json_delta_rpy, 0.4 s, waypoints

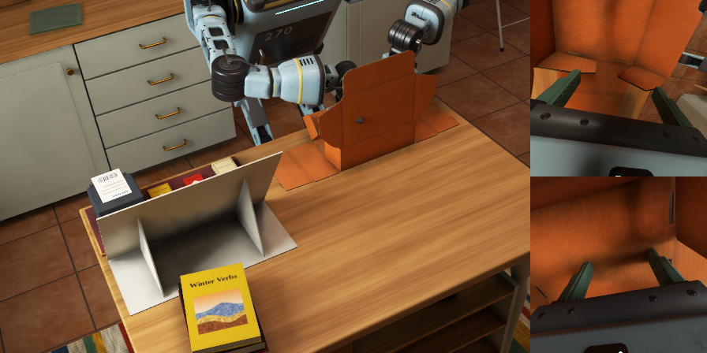R 515 -44 15, 0 0 -100, -1 -100 0, 83. L 496 119 95, -16 0 -99, -99 1 16, 110. Base. Camera 1814 -822 1163, -71 28 -64, 43 90 -9

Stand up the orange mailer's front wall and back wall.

{"right": {"position": {"x": -0.8, "y": -0.7, "z": -15.9}, "rotation": {"roll": -0.4, "pitch": 0.4, "yaw": 0.1}}, "left": {"position": {"x": 11.0, "y": 0.1, "z": -10.7}, "rotation": {"roll": -0.1, "pitch": -3.8, "yaw": -0.2}}, "base": {"forward": 0.1, "left": 0.0, "turn_left": 0.0}}
